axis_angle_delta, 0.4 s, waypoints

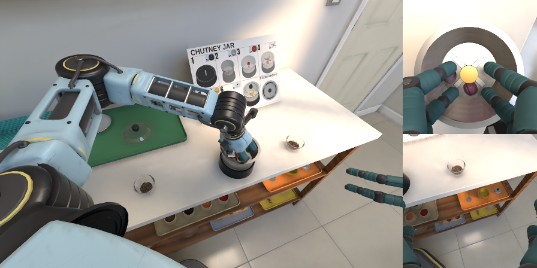R 501 -201 185, 63 44 -64, 57 -82 0, 112, tips 19 -79 123, 19 79 123, -19 79 123, -19 -79 123. L 470 125 93, 36 -9 -93, -25 -97 0, 31, tips 19 24 131, 19 -23 131, -19 -22 131, -19 23 131. Base. Head 32 48. Camera 120 42 546, 56 36 -74, 54 -84 0

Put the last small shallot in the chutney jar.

right position: 0.0 0.1 0.0; rotation: -0.86 -0.52 0.04 0.1; thumb: 0.1 0.0 0.0; index: 0.0 0.0 0.0; middle: 0.0 0.0 0.0; ring: 0.0 0.0 0.0
left position: -0.1 0.0 0.0; rotation: 0.06 -1.00 -0.04 0.1; gripper: 2.9; thumb: 0.0 -0.1 0.0; index: 0.0 0.1 0.0; middle: 0.0 0.0 0.0; ring: 0.0 -0.1 0.0
base: 0.0 0.1 -0.1
head: -0.1 -0.1
